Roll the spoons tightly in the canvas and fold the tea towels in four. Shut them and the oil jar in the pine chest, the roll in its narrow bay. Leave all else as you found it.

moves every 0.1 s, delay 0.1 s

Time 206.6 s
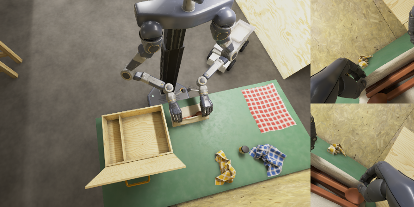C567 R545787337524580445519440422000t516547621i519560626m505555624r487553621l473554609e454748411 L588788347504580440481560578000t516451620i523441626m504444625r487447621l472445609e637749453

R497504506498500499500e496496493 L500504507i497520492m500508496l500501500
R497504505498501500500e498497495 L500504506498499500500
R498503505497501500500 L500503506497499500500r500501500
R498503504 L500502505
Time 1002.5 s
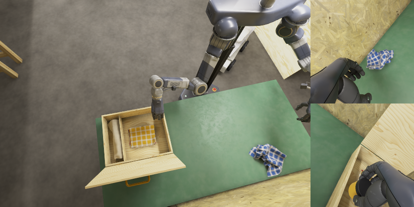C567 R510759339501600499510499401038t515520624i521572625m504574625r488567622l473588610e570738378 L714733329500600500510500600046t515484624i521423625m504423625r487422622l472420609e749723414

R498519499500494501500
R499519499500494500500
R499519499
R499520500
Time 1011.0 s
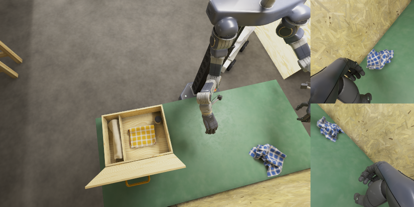C567 R591759315504600494549493413028t515526624i521568625m504569625r488568622l473570609e603751396 L714733329500600500510500600046t515484624i521423625m504423625r487422622l472420609e749723414

R538504488498493500500t500511497i500493498m500497499
R538505488499494500500t500503499i500497499
R539505488499494499500t500507499i500496500m500497500
R538504488499493499500t501511497i500494499m500496499
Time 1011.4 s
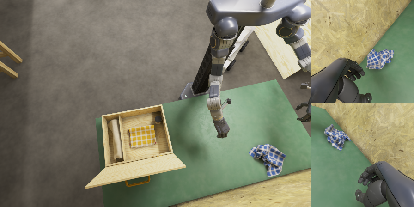C567 R606761310505600493556491418016t516533623i521562624m504566624r488567622l473568609e605751396 L714734330500600500510500600046t515484624i521423625m504423625r487422622l472420609e749723414

R538504487498493499500t499495502i500503501m500501501
R538505487498494499500
R537507488499494499500
R536509488499494499500
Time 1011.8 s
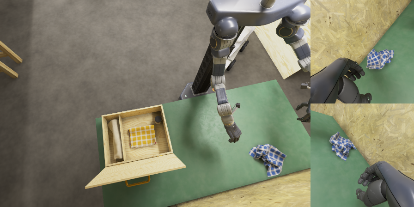C567 R623763304507599492564489424017t515532624i521563625m504565625r488567622l473568609e609749394 L714734329500600500510500600046t515484624i521423625m504423625r487422622l472420609e749723414

R536512488499494499500
R535513488499494499500
R534515487499494499500
R534516487499494499500
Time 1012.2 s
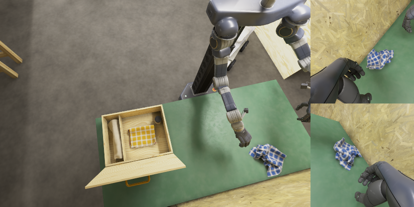C567 R641769297509599492572488431022t514528625i521565625m504566625r488567622l473568609e613746389 L714734330500600500510500600046t515484624i521423625m504423625r487422622l472420609e749723414

R534517487499494500500
R534517488499494500500
R534517488499494499500
R532516488499495499500
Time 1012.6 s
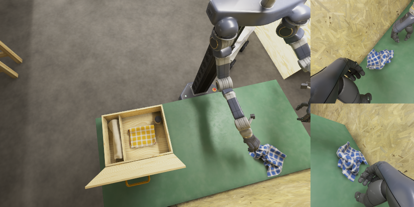C567 R657777292510599493578488438022t514528625i521565625m504566625r488566622l473568609e617741383 L714734329500600500510500600046t515484624i521423625m504423625r487422622l472420609e749723414

R525512491499496499500
R517508494499497499500
R508504497
hold
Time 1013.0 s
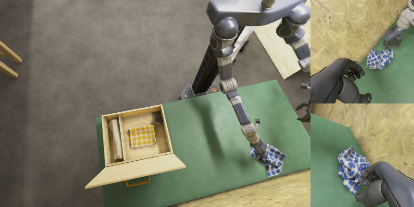C567 R667782288511599493581487443022t514528625i521565625m504566625r488566622l473568609e619737379 L714734329500600500510500600046t515484624i521423625m504423625r487422622l472420609e749723414

hold
hold
hold
hold
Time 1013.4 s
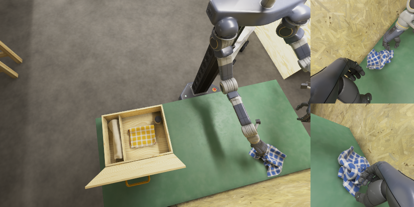C567 R667782287511599492581486443022t514528625i521565625m504566625r488566622l473568609e619737378 L714734330500600500510500600046t515484624i521423625m504423625r487422622l472420609e749723414

R498499501
R497499501
hold
hold
R499501501
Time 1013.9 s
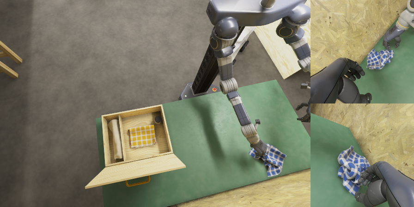C567 R667782287511599492581486443022t514528625i521565625m504566625r488566622l473568609e619737379 L714734330500600500510500600046t515484624i521423625m504423625r487422622l472420609e749723414

R499508501501500501500
R498516501501500502500
R498520501501500502500
R498519501501500502500
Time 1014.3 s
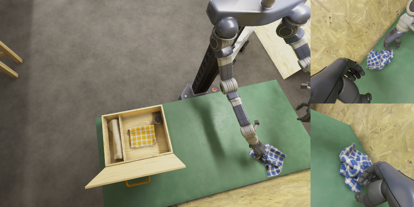C567 R666788287509599494581489443022t514528625i521565625m504566625r488566622l473568609e619737378 L714734330500600500510500600046t515484624i521423625m504423625r487422622l472420609e749723414

R501514500
R503509498
R504507498
R505506497
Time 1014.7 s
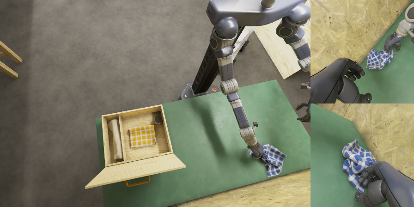C567 R667793286508600494581490443022t514528625i521565625m504566625r488566622l473568609e619735376 L714734330500600500510500600046t515484624i521423625m504423625r487422622l472420609e749723414

R504505498
R503504499
R503504499
R502504499
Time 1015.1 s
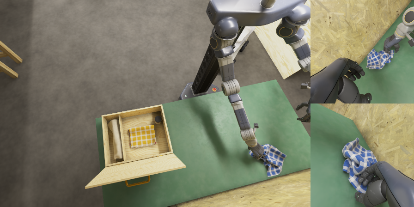C567 R670796285508600494581490443022t514528625i521565625m504566625r488566622l473568609e620732373 L714734330500600500510500600046t515484624i521423625m504423625r487422622l472420609e749723414

R501502500
hold
hold
hold
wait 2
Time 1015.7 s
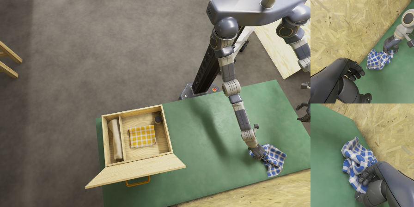C567 R670797285508600494581490443022t514528625i521565625m504566625r488566622l473568609e620731372 L714734330500600500510500600046t515484624i521423625m504423625r487422622l472420609e749723414

R499500502
R499501501
R499501501
hold
R499501502
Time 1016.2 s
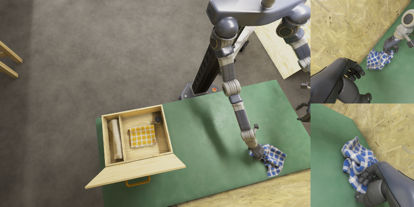C567 R670798285508600494581490443022t515528624i521565625m504566625r488566622l473568609e620731371 L714733330500600500510500600046t515484624i521423625m504423625r487422622l472420609e749723414

Rt501500499
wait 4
R499500502
Rt500500501
hold
hold
Rt501499500
Rt500501500r500495500l500496500
Rt501507498i500497499m500498499r500494500l500494500
Rt501514496i500493498m500496498
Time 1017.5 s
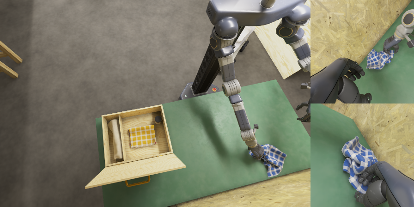C567 R670798285508600494581490443022t515528624i521565625m504566625r488564622l473566609e620731371 L714733330500600500510500600046t515484624i521423625m504423625r487422622l472420609e749723414

R499499501t502521493i499490497m500494498
R499498501
Rt501509497i500495499r500499500l500499500
R499500502t499486506i501504503m500501502r500501500l500502500
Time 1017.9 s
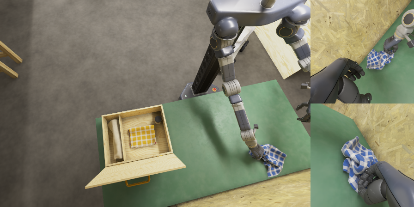C567 R670798285508600494581490443000t516547619i520557623m504560623r488560622l473562609e620731372 L714734329500600500510500600046t515484624i521423625m504423625r487422622l472420609e749723414

Rt499491504i500503501m500502501r500498500l500498500
R499500501t499489504i500502501m500499501r499500500l499500500
Rt500499500i500499500m500499500r500496500l500495500
R499501501t500506498i500496499
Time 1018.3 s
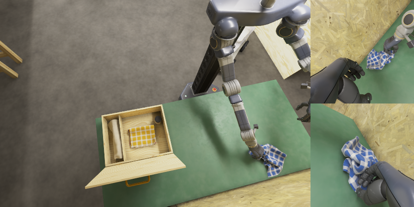C567 R670798285508599494581490443007t516538623i521560625m504561625r487560622l472562609e620731371 L714733330500600500510500600046t515484624i521423625m504423625r487422622l472420609e749723414

R499502502t501513496i500492498m500497499
Rt501513496
Rt501508497
Rt501503499i500497499r500498500l500499500
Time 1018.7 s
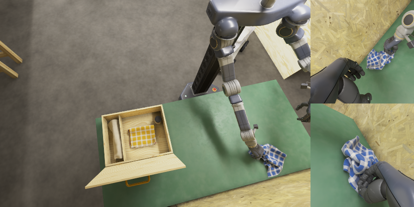C567 R670798285508599494581490443000t516546621i521556624m504558624r488556622l473558609e620730371 L714734330500600500510500600046t515484624i521423625m504423625r487422622l472420609e749723414

Rt499488504i500504502m500502502r500504500l500504500
R499501501i500505502r500504500
R499499501t500489503i500506502m500503502
Rt500489503i500505501
Rt500490502i500501500m500501500
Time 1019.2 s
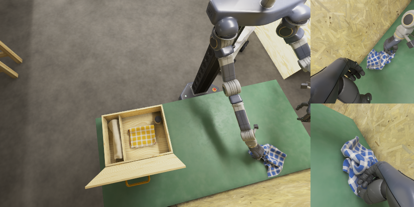C567 R670798284508599494581490443007t515539623i521561626m504560626r488560622l473562609e620730371 L714734330500600500510500600046t515484624i521423625m504423625r487422622l472420609e749723414

Rt500490502i500499499
Rt499490502m500499499
hold
Rt499492502
hold
R498502503
R495502505500501500500
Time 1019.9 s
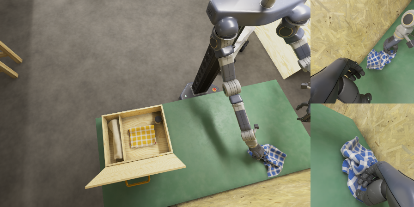C567 R670798284508599494581490443011t515534624i521560625m504560625r488560622l473562609e620730371 L714733330500600500510500600046t515484624i521423625m504423625r487422622l472420609e749723414

R493502507500503500500t500493501
R490502509500505500500t500494501
R488503510500506500500
R488503510501506500500t500496501
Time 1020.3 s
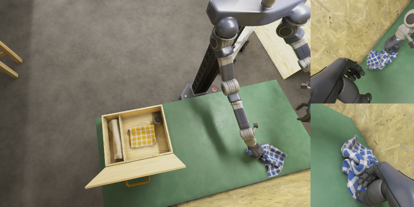C567 R668797286508599493579490439013t515532625i521560625m504560625r488560622l473562609e619735375 L714734330500600500510500600046t515484624i521423625m504423625r487422622l472420609e749723414

R488503511501506500500
R487503511500506500500
R487503510500507500500t500497501
R488503510501507500500
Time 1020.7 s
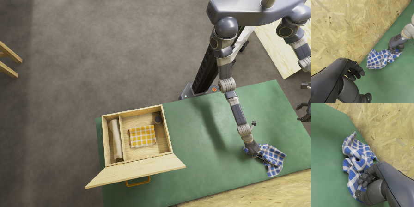C567 R663797289507599493573490432012t515533624i521560625m504560625r488560622l473562609e618741383 L714734330500600500510500600046t515484624i521423625m504423625r487422622l472420609e749723414

R488503511501506500500
R489502511500506500500
R489503511500507500500
R490503510500507500500
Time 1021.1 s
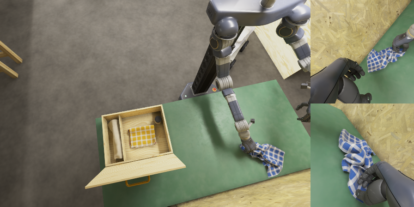C567 R658798293506599492565490424011t515534624i521560625m504560625r488560622l473562609e615746391 L714734330500600500510500600046t515484624i521423625m504423625r487422622l472420609e749723414

R490503510501507500500
R490503511501507500500t500495501
R490503511500507500500
R489503511500507500500
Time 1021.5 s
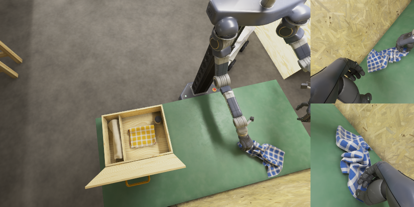C567 R655798296506599492557490419010t515534624i521560625m504560625r488560622l473562609e614748395 L714733330500600500510500600046t515484624i521423625m504423625r487422622l472420609e749723414

R490503510501507500500
R492503508501505500500
R494503506500504500500
R496503505
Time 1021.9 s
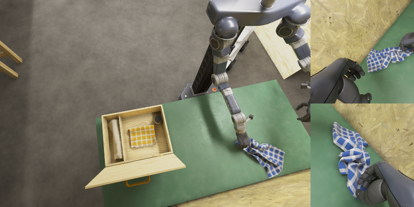C567 R652798300505599491550490414010t515535624i521560625m504560625r488560622l473562609e612751400 L714733330500600500510500600046t515484624i521423625m504423625r487422622l472420609e749723414

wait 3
Rt499494501
hold
B498500500
Rt499494502 B491500500
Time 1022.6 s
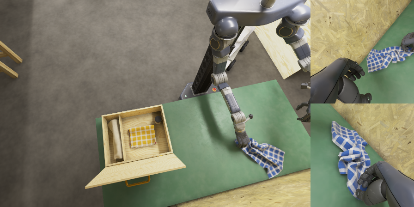C567 R651798300505599490548489413010t515534624i521560625m504560625r488560622l473562609e612751402 L714734330500600500510500600046t515484624i521423625m504423625r487422622l472420609e749723414

Rt499493502 B480500500
B469500500
Rt500491502 B459499500
Rt501491502 B450499500
